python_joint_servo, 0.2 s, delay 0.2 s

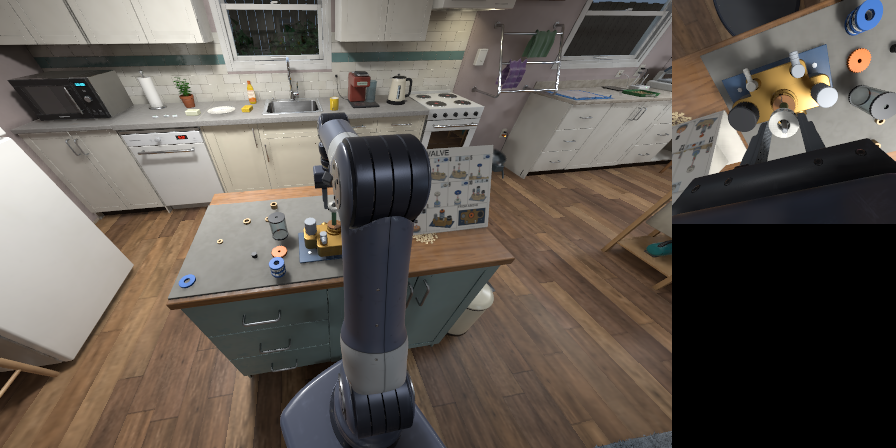R joints 22 25 69 0 86 1, 487 -175 1086, 0 0 -100, 40 92 0, 40. Torso joints 466. Base. Camera 12 109 1499, 63 -39 -67, -52 -85 0
arm.servo_j([0.390, 0.439, 1.206, 0.000, 1.493, 0.017])
arm.gripper.move(0.040)
torso.move(0.466)
base.move(0.000, 0.000, 0.000)

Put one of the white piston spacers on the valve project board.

arm.servo_j([0.332, 0.400, 1.145, -0.001, 1.594, 0.075])
arm.gripper.move(0.030)
